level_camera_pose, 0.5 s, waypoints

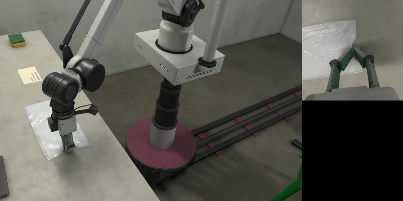R -209 734 632, 0 100 0, 54 0 -84, 5. Base. Camera 1629, 6 62 78, 100 -10 0
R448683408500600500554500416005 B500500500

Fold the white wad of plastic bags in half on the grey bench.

R441664417505600491553490416006
